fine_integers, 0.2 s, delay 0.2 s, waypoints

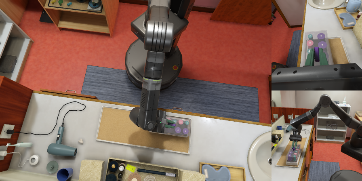R 427 505 117, -51 62 -60, 77 64 0, 13. Camera 621 437 1073, -18 -21 -96, -74 67 0
42730,50516,11702,-9609,-20425,-4807,1281

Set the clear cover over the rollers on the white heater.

42718,50530,11644,-9630,-20462,-4785,3681
